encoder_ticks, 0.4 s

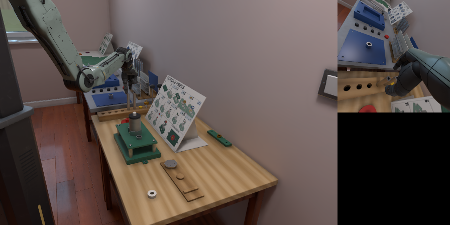R joints 2 22 83 10 -69 -16, 719 29 934, 0 0 -100, 97 23 0, 41, tips 19 15 149, 19 97 150, 8 53 89, -13 49 80. Torso joints 765. Base. Camera -500 -677 1397, 86 31 -40, 35 -94 3
2071,2294,2990,2159,1266,1868,41,19,15,149,19,97,150,8,53,89,-13,49,80,765,0,0,2048

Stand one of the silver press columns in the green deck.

2070,2288,2981,2160,1280,1866,24,19,27,149,19,85,150,8,53,89,-14,49,79,765,0,0,2048
